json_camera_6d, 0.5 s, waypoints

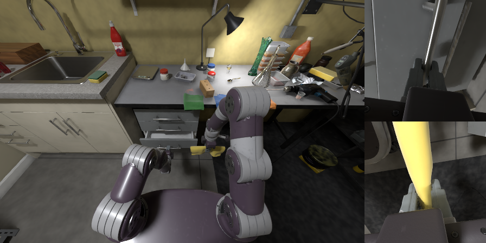R 155 166 754, 0 67 75, -1 -75 67, 21. L -114 221 1017, 0 -43 90, 0 90 43, 12. Base. Head 0 48. Camera 1296, 0 -67 -75
{"right": {"position": [0.155, 0.166, 0.754], "rotation": [-1.000, 0.012, -0.004, -0.012, -0.745, 0.667], "gripper": 0.021}, "left": {"position": [-0.114, 0.221, 1.017], "rotation": [1.000, 0.001, 0.006, -0.004, 0.903, 0.430], "gripper": 0.012}, "base": [0.000, 0.000, 0.000], "head": [-0.002, 0.838]}

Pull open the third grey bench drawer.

{"right": {"position": [0.155, 0.167, 0.754], "rotation": [-1.000, 0.012, -0.004, -0.011, -0.745, 0.667], "gripper": 0.019}, "left": {"position": [-0.113, 0.319, 0.931], "rotation": [1.000, 0.002, -0.003, -0.001, 0.936, 0.351], "gripper": 0.000}, "base": [0.000, 0.000, 0.000], "head": [-0.003, 0.838]}
